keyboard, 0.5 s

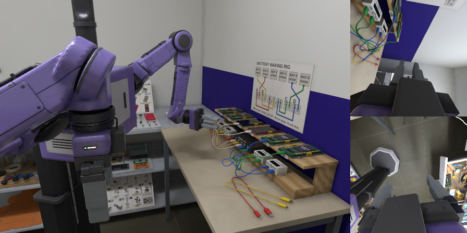R -128 241 333, 0 100 0, 21 0 -98, 94. L 173 323 928, 82 3 -57, 0 -100 -5, 25. Base. Camera 556, 0 30 95, 100 1 0

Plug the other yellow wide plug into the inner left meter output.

L> d24 f45 s65 i17 e16 l4
